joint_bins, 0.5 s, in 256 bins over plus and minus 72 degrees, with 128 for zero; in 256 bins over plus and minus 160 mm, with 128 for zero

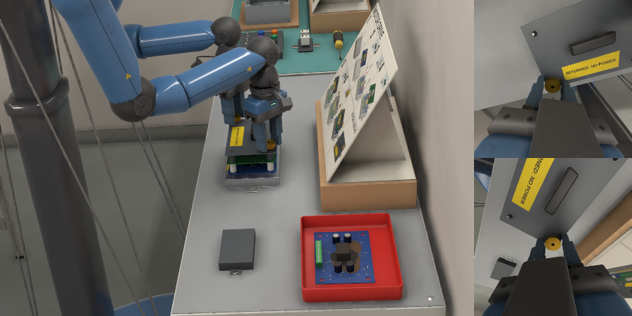R joints -38 8 89 0 -98 -98, 400 37 108, 0 0 -100, 70 72 0, 36. L joints -9 -21 118 0 -97 -18, 304 183 108, 0 0 -100, -44 -90 0, 36. Torso joints 816. Base. Camera 568 -1592 987, -13 86 -49, 99 10 -9

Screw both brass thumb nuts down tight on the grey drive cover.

128 128 128 128 128 26 0 128 128 128 128 128 229 0 128 128 128 128
